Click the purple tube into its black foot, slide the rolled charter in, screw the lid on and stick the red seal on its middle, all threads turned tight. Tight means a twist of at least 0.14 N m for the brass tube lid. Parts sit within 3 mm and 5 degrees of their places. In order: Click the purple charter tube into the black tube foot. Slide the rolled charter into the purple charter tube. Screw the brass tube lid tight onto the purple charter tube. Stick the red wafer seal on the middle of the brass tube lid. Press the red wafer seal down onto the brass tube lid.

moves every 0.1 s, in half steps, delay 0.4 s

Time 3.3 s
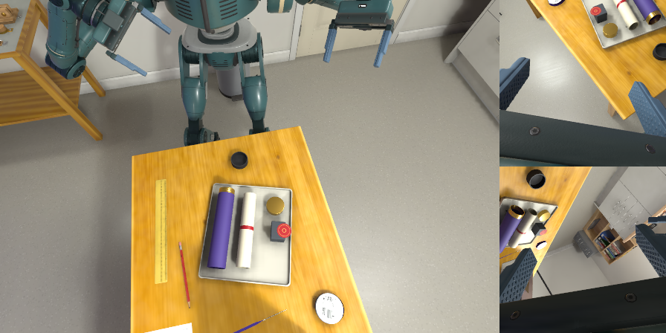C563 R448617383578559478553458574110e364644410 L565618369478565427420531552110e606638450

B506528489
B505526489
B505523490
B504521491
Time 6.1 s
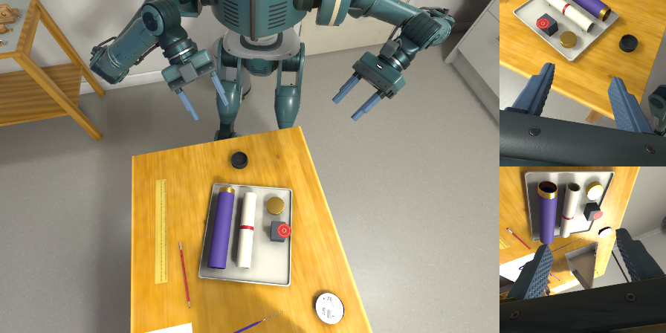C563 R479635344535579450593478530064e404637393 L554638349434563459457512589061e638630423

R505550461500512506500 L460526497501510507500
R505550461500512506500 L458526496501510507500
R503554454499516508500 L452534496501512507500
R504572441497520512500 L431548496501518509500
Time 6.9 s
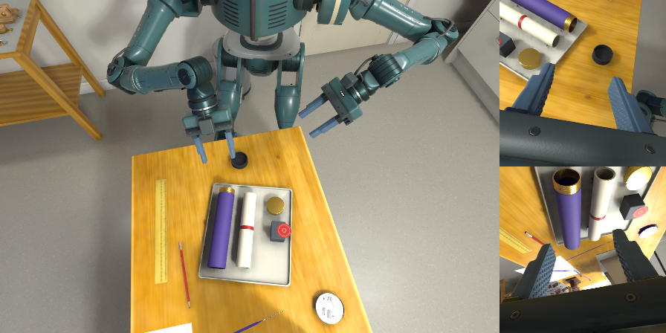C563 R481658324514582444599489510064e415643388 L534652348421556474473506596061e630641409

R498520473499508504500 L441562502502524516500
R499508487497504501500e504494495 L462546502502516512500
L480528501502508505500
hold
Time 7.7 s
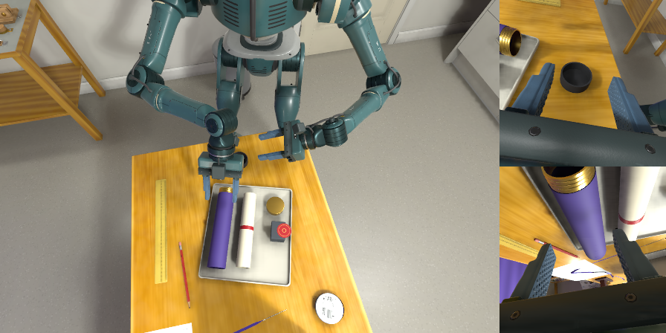C563 R481676308494581441600500490064e425645384 L506677348409541505506500600061e607665400

R501508487 L500504500
R500518474500498500500 L498506499
R498530456 L496508499
R499540444500498500500 L496508499
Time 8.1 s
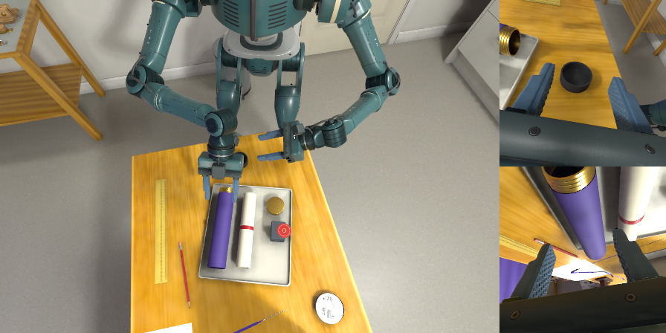C563 R481676308495581441600500490064e425645384 L506677348409541505505500600061e607665400

R500548442e536492484 L499508497
R498548447500498500500e533484483 L501506498
R497542458e529488486
R499534471e526500493
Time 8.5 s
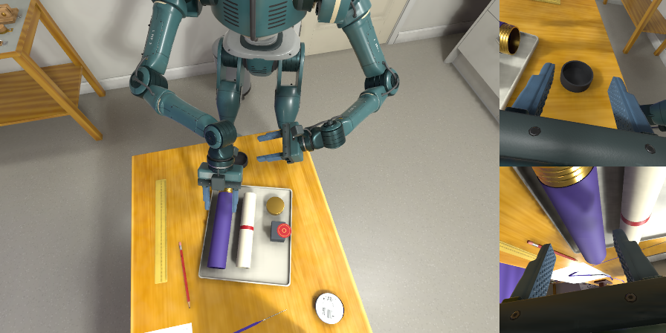C563 R481682298495581442600500491064e430644383 L505678348409541505505500600061e606665400

R499520482 L500500500
R499510491
hold
R500502500
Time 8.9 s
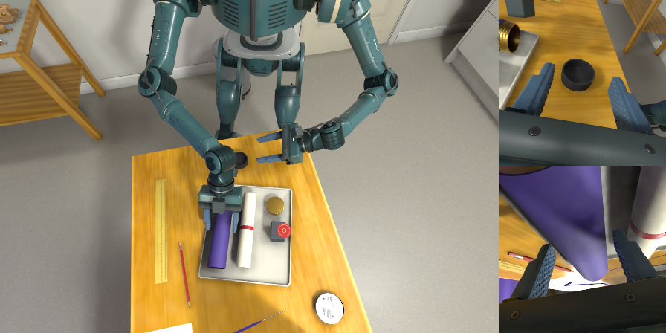C563 R480692289495581442600500492064e437643380 L505679348409541505505499600061e606666400

hold
hold
R500500500500500500460
R500500500500500500460
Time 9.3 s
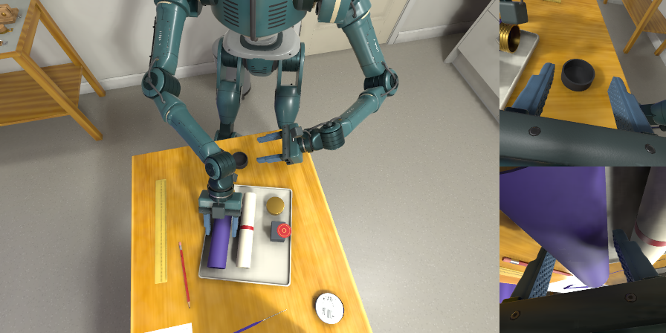C563 R480694288496581442600500492064e438643380 L505679348409541505505500600061e606665400

R500500500500500500460
R500500500500500500490
R500500500500500500490
R500500500500500500490
R500496500500500500490
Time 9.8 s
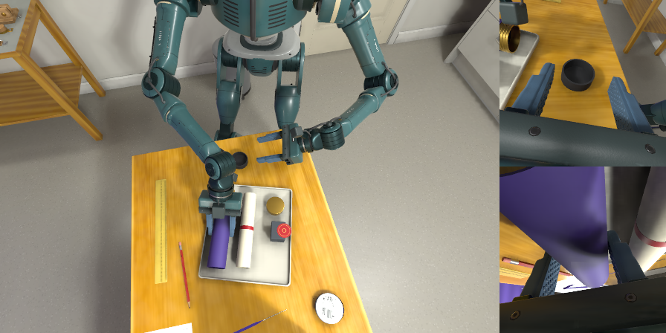C563 R480694288496581442600500492049e438643380 L505679348409541505505500600061e606665400

R500484500501502498500
R502468501499506491500
R505452509498516478500
R508442518500526461500
R510440534503536445500
R514442551506546431500
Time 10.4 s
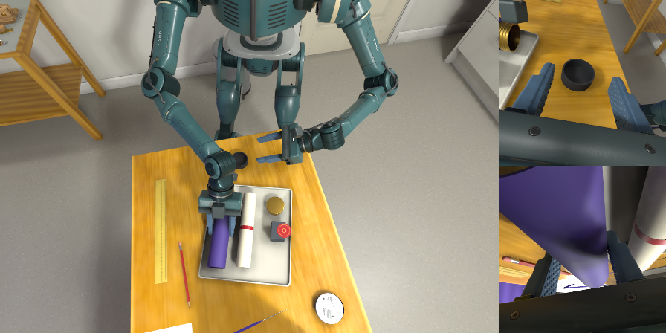C563 R480691288496581442600498491048e437642380 L505679348409541505505500600061e606665400

R517442569508550426500
R520442584514550424500
R519444596520548424500
R521450603526546424500
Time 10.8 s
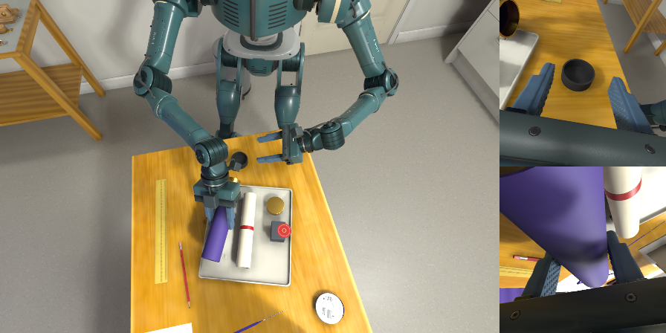C563 R482678294510581442589466469048e427645384 L505679348409541505505500600061e606665400

R522456606532544425500
R522462606536544426500
R522472601540542428500
R519486592544538427500
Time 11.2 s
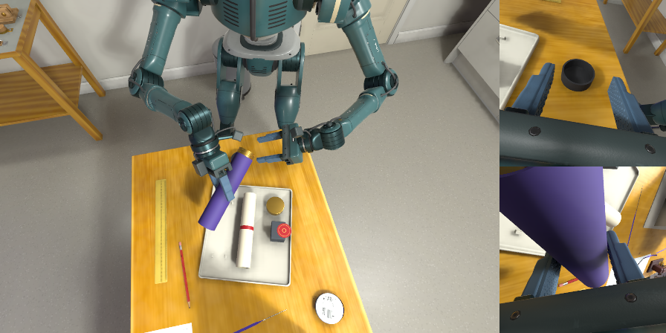C563 R486665313534575443539433437048e420657396 L505679348409541505505500600061e606665400

R519502577550534430500
R517516561550530436500
R512530539543524446500
R508538523534518460500
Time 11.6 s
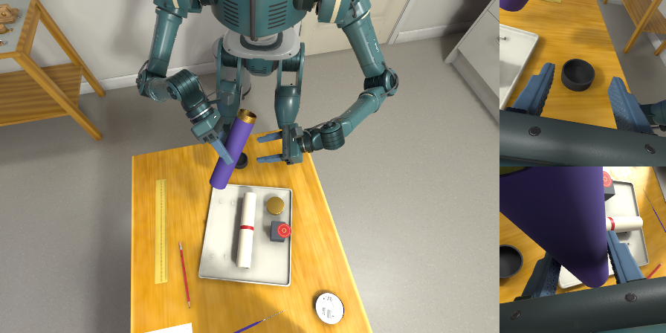C563 R490657336556564448480450416048e421671410 L505679348409541505505500600061e606665400

R504536510520510478500
R502524505508504490500
R499512502
R500504500
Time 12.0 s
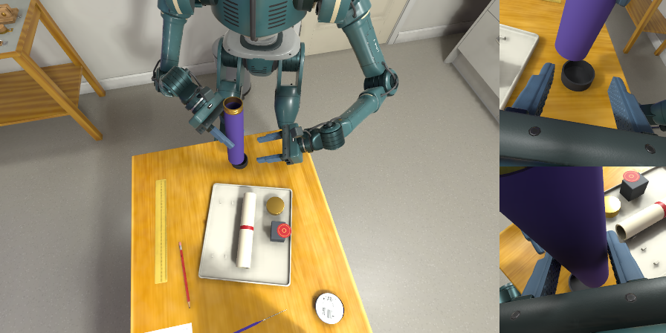C563 R492662347572552455449497414048e428681426 L505679348409541505505500600061e606665400

hold
hold
hold
R496502499
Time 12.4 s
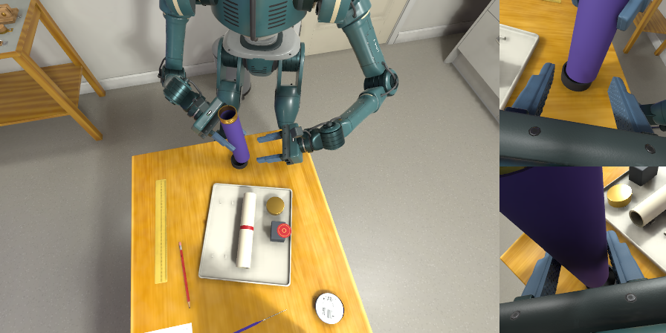C563 R492666348575549456446506416048e429682429 L505679348409541505505500600061e606665400

R493504497
R493508497
R494510498
R494510498
R496510500501500503500
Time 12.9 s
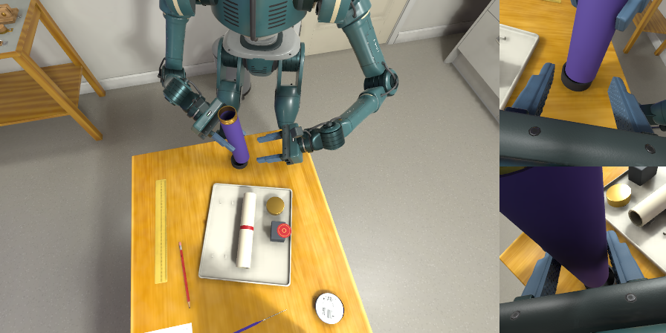C563 R492667348575550456446506416048e428682429 L505679348409541505505500600061e606665400

R497510501
R502510501500500504500
R504510500501500509500
R506508500500500511500
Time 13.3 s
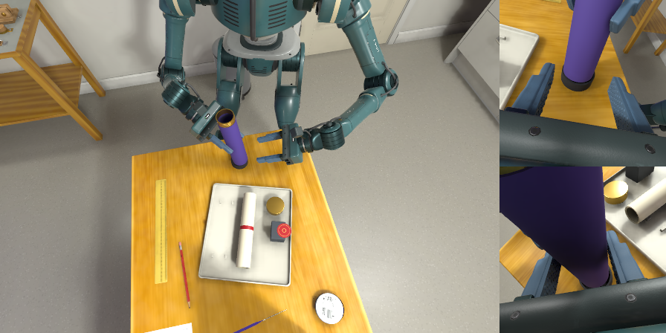C563 R491669347574550456446506416048e428682430 L505679348409541505505500600061e606665400

R506508500501500509500
R507508499501500507500
R504510500500500506500
R504510500500500506500
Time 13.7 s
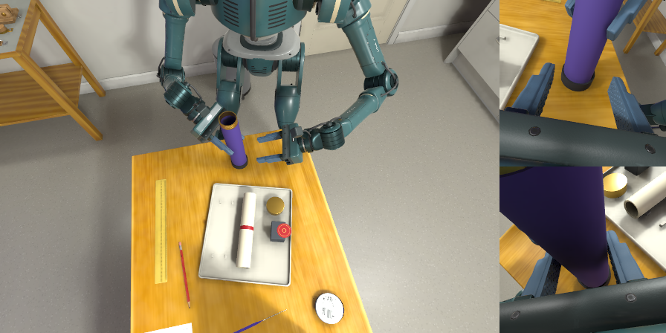C563 R491671347571555456446503416048e428682430 L505679348409541505505500600061e606665400

R502510501
R500508500
R500500500
hold
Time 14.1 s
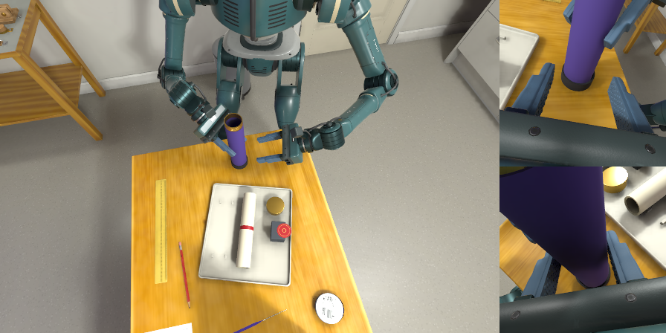C563 R493673347568558456446500416048e428682428 L505679348409541505505500600061e606665400

hold
hold
hold
hold
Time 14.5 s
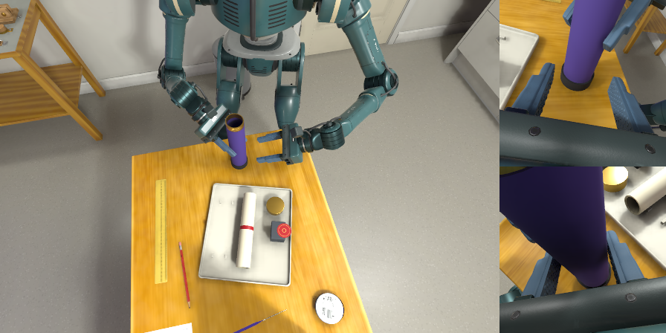C563 R493673347568559456446500416048e428682428 L505679348409541505505500600061e606665400

hold
R499508502
R499514502
R500520500
R500524500
R500526500
R501522498
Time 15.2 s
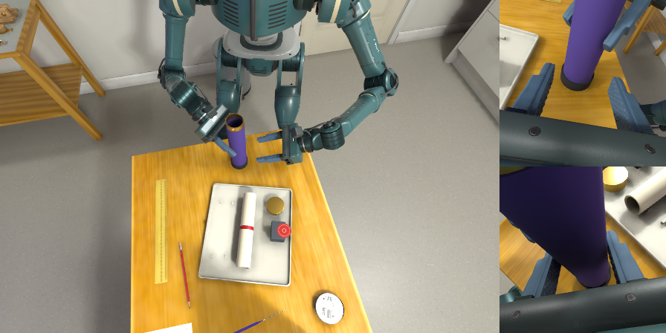C563 R493673347568558455446500416048e428682429 L505679348409541505505500600061e606665400

R501512498
R501502498
R500494500
R500488500
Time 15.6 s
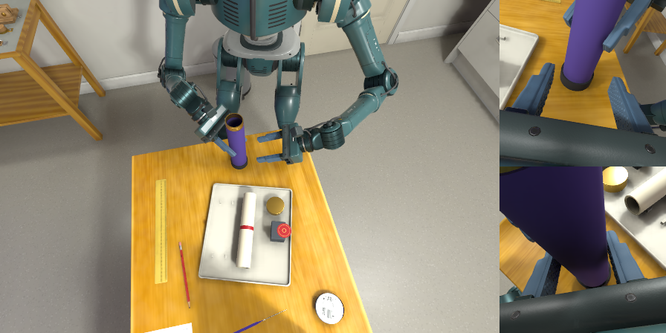C563 R493674347569557455446499416048e428682430 L505679348409541505505500600061e606665401

R500488500
R500494500
hold
hold
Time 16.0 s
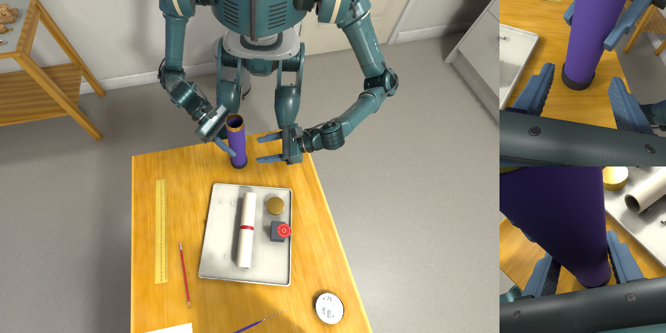C563 R493673347568559456446500416048e428681428 L505679348409541505505500600061e606666400

R501502498 L507492499503498497494
R501508498 L514478497507494492500
R502508501 L520454493516486483500
R500504500 L523434490523480475500
R500502500 L519414484527474470500
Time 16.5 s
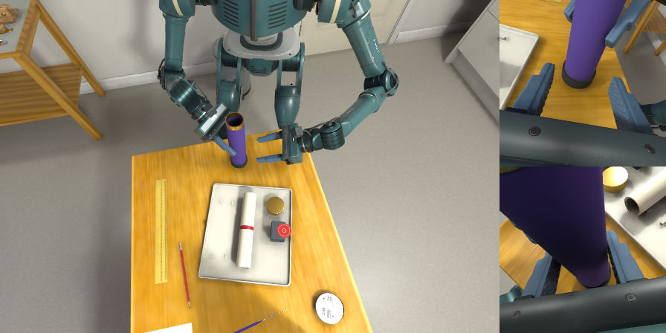C563 R493672347568559456446500416048e428681428 L506679348409541505505499600061e607665400

L512400477529468466500
L500400468529462464500
L491408458530454463500
L482436449531446461500
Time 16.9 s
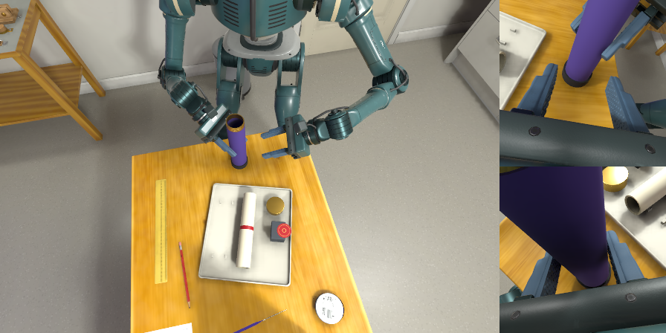C563 R493673347568559456446500416048e429682428 L510667345416554500491486599055e611655392

L475472445528442462500e413442422
L471520443524440462500e413464443
L470562447519438463500
L472594452513438467500
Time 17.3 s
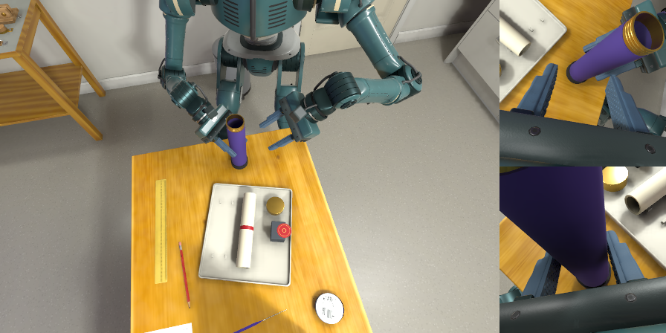C563 R493674347568559456446500416048e429682428 L510646337436576490455473585055e600639372

L478610459508440469500
L487608469504446474500
L492596477500454478500
L497568486500470485500
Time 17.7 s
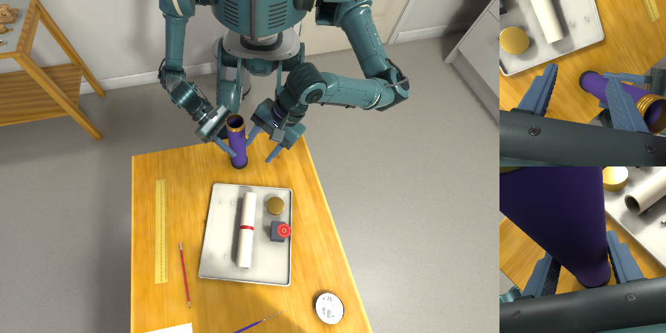C563 R493674347568559456446500416048e429682428 L504653325468593482416480550055e582634363

L499542493499484491500
L499520497499492497500
hold
hold
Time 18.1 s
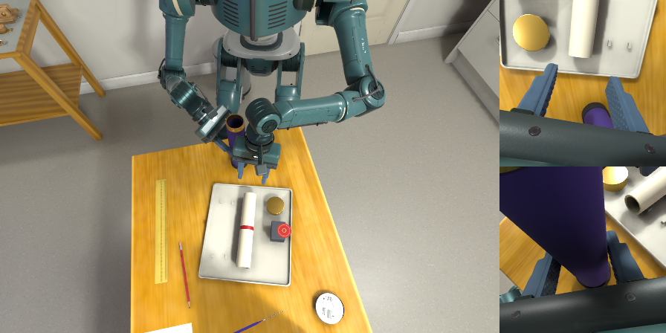C563 R493674347568559456446500416048e429682428 L501674318494597477401498514055e571638362

hold
L499512497500502500500
L497526492
L493546484500502500500
